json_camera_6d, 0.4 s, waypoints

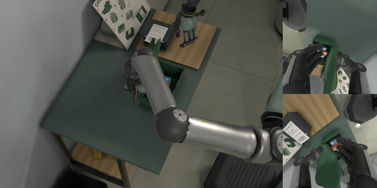R 175 -240 1690, -7 57 82, 58 69 -44, 35, tips 0 -27 145, 23 26 146, 0 26 147, -23 26 147. L -1 -5 1565, 9 36 93, -98 -11 14, 36, tips 0 28 145, 23 -26 146, 0 -26 146, -23 -26 146. Base. Camera 2371, -5 -51 -86
{"right": {"position": [0.175, -0.240, 1.690], "rotation": [0.815, -0.441, 0.376, 0.575, 0.692, -0.435], "gripper": 0.035, "thumb": [0.000, -0.027, 0.145], "index": [0.023, 0.026, 0.146], "middle": [0.000, 0.026, 0.147], "ring": [-0.023, 0.026, 0.147]}, "left": {"position": [-0.001, -0.005, 1.565], "rotation": [-0.152, 0.925, -0.348, -0.984, -0.108, 0.143], "gripper": 0.036, "thumb": [0.000, 0.028, 0.145], "index": [0.023, -0.026, 0.146], "middle": [0.000, -0.026, 0.146], "ring": [-0.023, -0.026, 0.146]}, "base": [0.000, 0.000, 0.000]}

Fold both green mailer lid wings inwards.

{"right": {"position": [0.113, -0.262, 1.701], "rotation": [0.577, -0.642, 0.505, 0.817, 0.469, -0.337], "gripper": 0.036, "thumb": [0.000, -0.028, 0.145], "index": [0.023, 0.026, 0.146], "middle": [0.000, 0.026, 0.147], "ring": [-0.023, 0.026, 0.147]}, "left": {"position": [-0.041, -0.048, 1.578], "rotation": [-0.392, 0.858, -0.332, -0.911, -0.312, 0.269], "gripper": 0.036, "thumb": [0.000, 0.028, 0.145], "index": [0.023, -0.027, 0.146], "middle": [0.000, -0.026, 0.146], "ring": [-0.023, -0.026, 0.147]}, "base": [0.000, 0.000, 0.000]}
